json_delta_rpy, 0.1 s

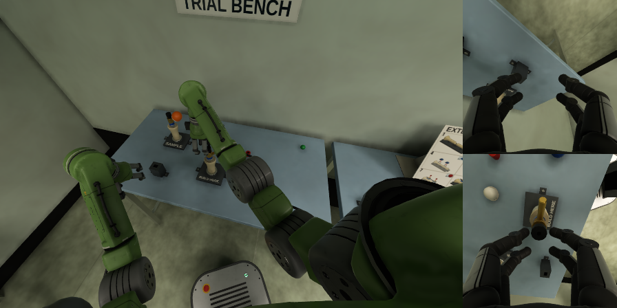R 590 -27 1025, 0 0 -100, -94 33 0, 31, tips 19 -24 146, 18 23 146, -18 23 146, -18 -24 146. L 534 276 1000, 42 7 -91, -17 99 0, 59, tips 18 38 147, 18 -37 147, -18 -38 147, -18 38 146. Base. Head -15 52. Camera 107 -18 1579, 59 -16 -79, -26 -97 0

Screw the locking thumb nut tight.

{"right": {"position": {"x": 0.0, "y": 0.0, "z": -1.0}, "rotation": {"roll": 0.0, "pitch": 0.0, "yaw": -0.6}, "grip": 0.17, "thumb": {"thumb_x": 0.0, "thumb_y": 6.0, "thumb_z": 0.0}, "index": {"index_x": 0.0, "index_y": -5.0, "index_z": 0.0}, "middle": {"middle_x": 0.0, "middle_y": -6.0, "middle_z": 0.0}, "ring": {"ring_x": 0.0, "ring_y": 6.0, "ring_z": 0.0}}}
